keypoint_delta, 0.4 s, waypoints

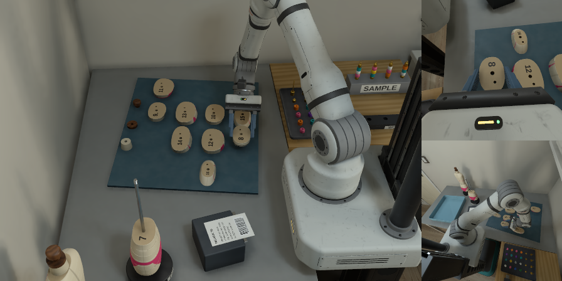R 94 1094 1154, -5 68 -73, -100 0 7, 55. Base. Camera 1153, 0 70 72, 100 0 0

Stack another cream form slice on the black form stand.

R457395409486504506508502504
